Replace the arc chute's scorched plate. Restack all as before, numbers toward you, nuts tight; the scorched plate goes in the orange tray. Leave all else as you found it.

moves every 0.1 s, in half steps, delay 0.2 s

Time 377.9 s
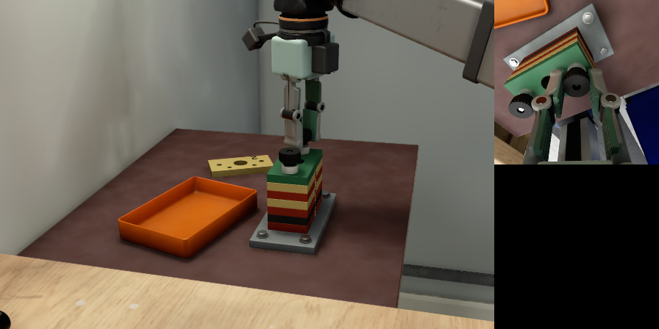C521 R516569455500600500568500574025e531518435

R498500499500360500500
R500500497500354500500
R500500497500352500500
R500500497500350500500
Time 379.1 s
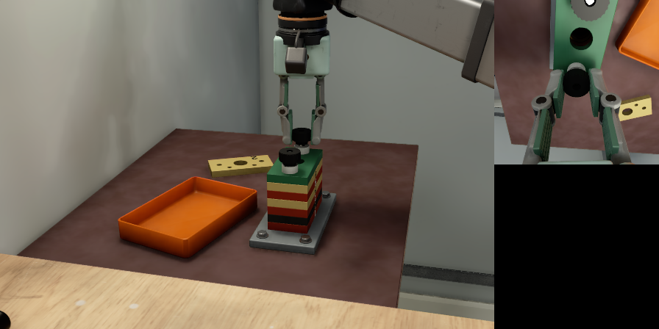C521 R516569456500600500400500502025e531517436

R504500493498352499500
R505500494498352499500
R505500494500350497500
R505500494500350497500
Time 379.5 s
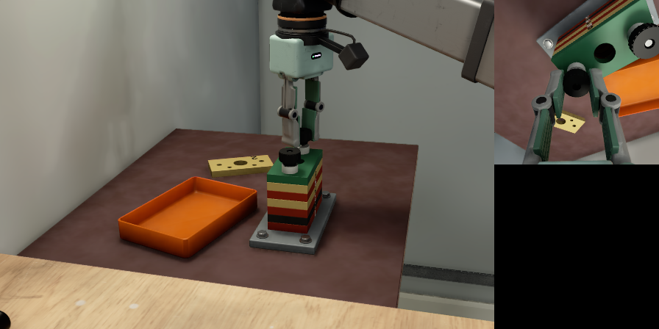C521 R515569456499600501425500434025e531517436

R507500495500350497500
R505500497500350497500
R505500497501350498500
R505500497501352498500
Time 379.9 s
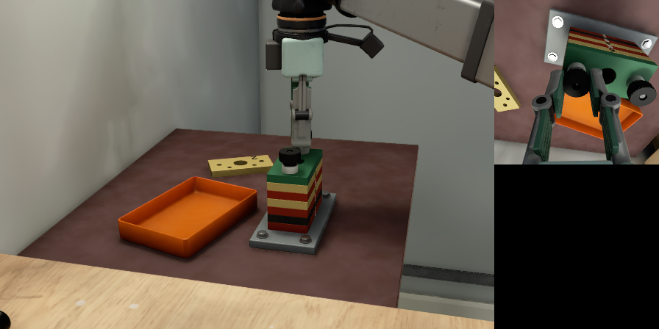C521 R515569455499600500508500400025e530517436

R504500498500352500500
R504500498500352500500
R504500498501350498500
R503500500501352498500
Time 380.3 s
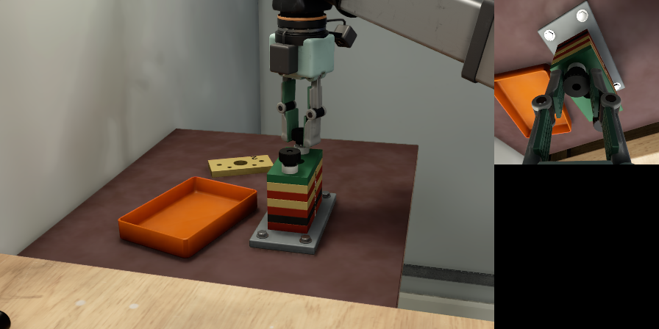C521 R515569455499600500579500439025e530517436

R503500500500366500500
R503500500500386500510
R503500500500424500509
hold
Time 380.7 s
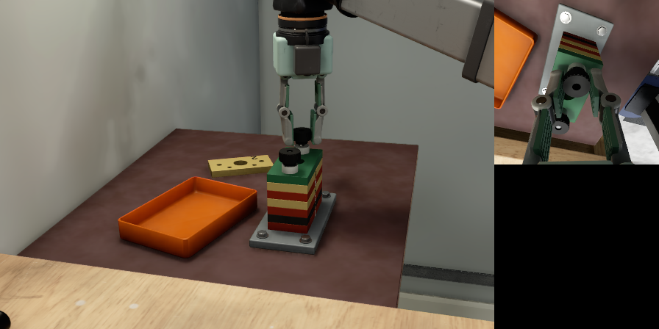C521 R516569455500600500599500516025e531517436

R500500500500484500500
R499500502500500500500
R500500500500530500500
R500500500500564500500
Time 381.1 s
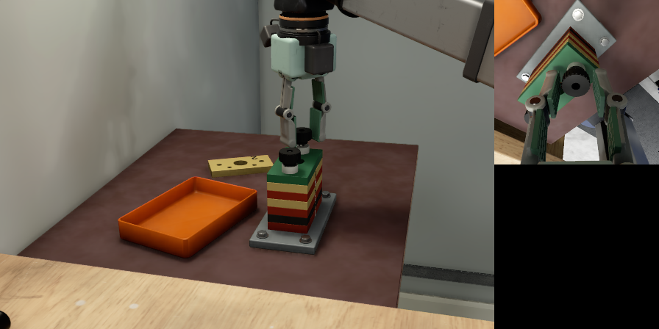C521 R516569455500600500588500547034e531517435

R500500500500600500500
R500500500500624500500
R500500500500638500500
R500500500500646500500
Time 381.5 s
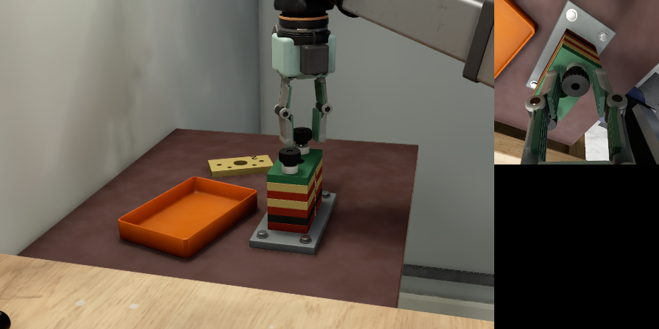C521 R516569455500600500598500521034e531517436

R500500500500648500500
R500500500500650500500
R500500500500650500500
R500500500500650500500
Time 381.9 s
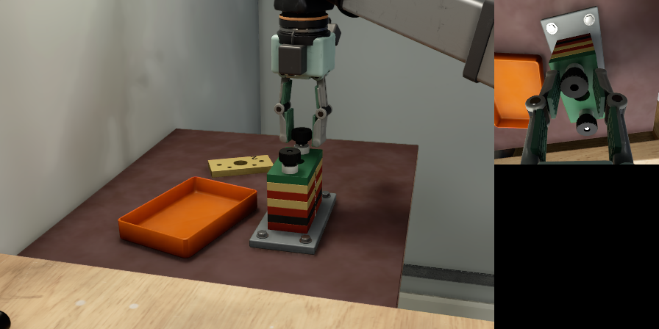C521 R516569455500600500589500455034e531517435

R500500500500650500500
R500500500500650500500
R500500500500648500500
R500500500500648500500
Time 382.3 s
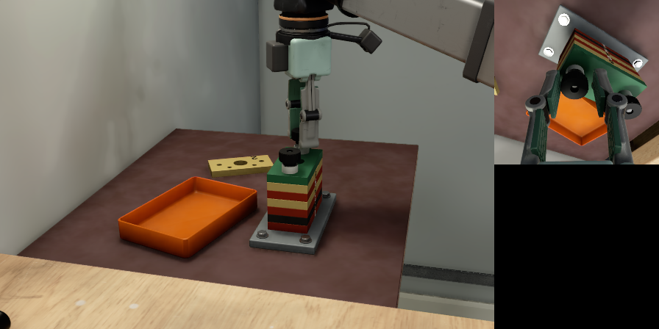C521 R516569455500600500516500401034e531517435

R500500500499648502500
R500500500499650502500
R500500500499650502500
R500500500500650500500
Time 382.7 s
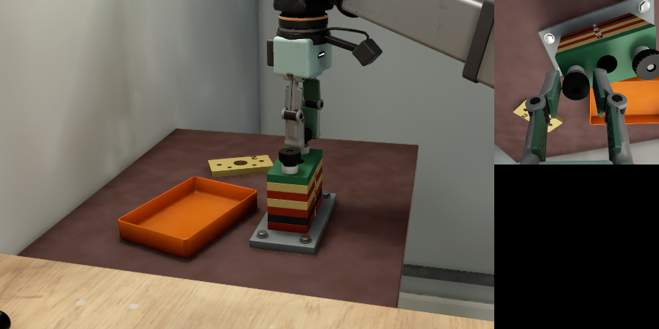C521 R516569455500600500446500416034e531517435

R500500500500650500500
R500500500500650500500
R500500500500650500500
R500500500500650500500
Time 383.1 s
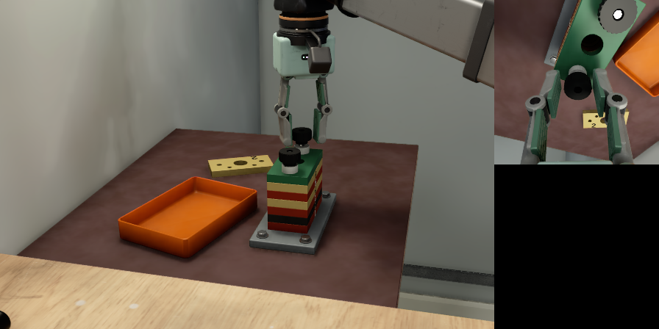C521 R516569455500600500400500494034e531517435

R500500500500648500500
R500500500500648500500
R500500500500648500500
R500500500500650500500
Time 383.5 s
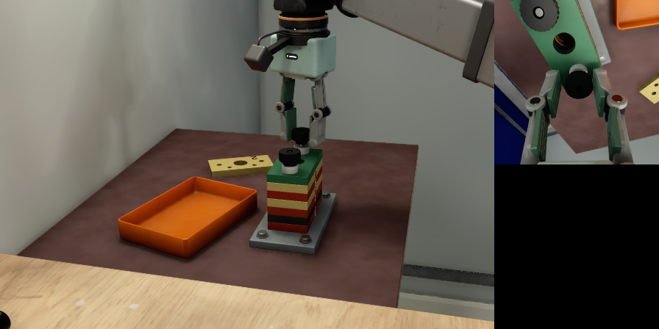C521 R516569455500600500429500570034e531517435

R500500500500650500500
R500500500500648500500
R500500500500634500500
R500500500500614500500
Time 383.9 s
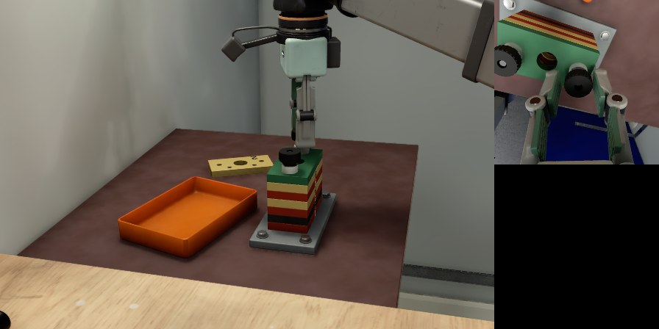C521 R516569455500600500504500600034e531517435

R500500500500576500500
hold
hold
R500500500502504501485
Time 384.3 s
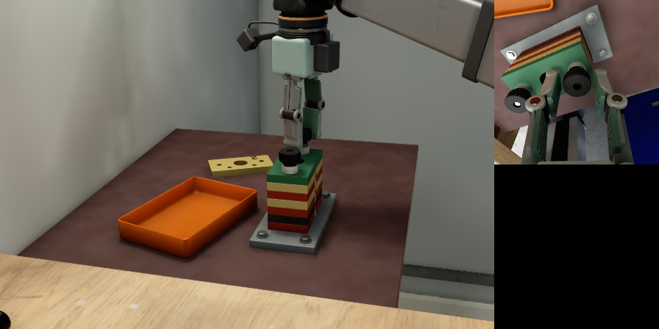C521 R516569455500600500565500576034e531517436

hold
hold
R500500500500500500500
hold
